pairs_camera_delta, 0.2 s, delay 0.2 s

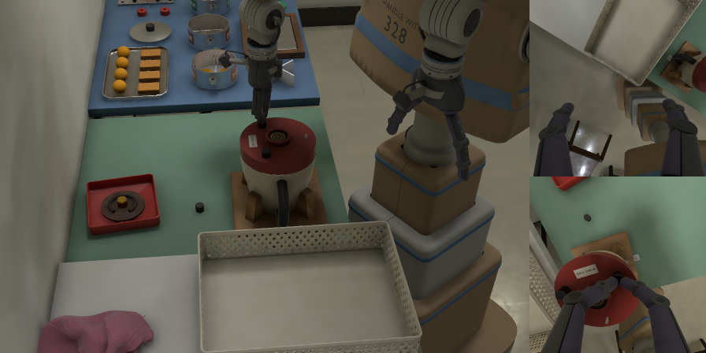R -5 -128 1528, 0 76 65, 25 -63 74, 2, tips 0 -8 145, 0 11 147. L 257 -44 1162, 0 76 65, -63 -51 59, 126, tips 0 75 146, 0 -74 147. Base. Camera 1103, 0 -76 -65

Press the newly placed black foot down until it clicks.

R: position x=-41 y=-5 z=-30 rotation rx=+0.1 ry=+0.0 rz=+0.1 grip=+32 thumb thumb_x=+0 thumb_y=-20 thumb_z=+1 index index_x=+0 index_y=+17 index_z=+0 | L: position x=+0 y=+0 z=+0 rotation rx=+0.0 ry=+0.0 rz=+0.0 | base forward=+0 left=+0 turn_left=+0.0
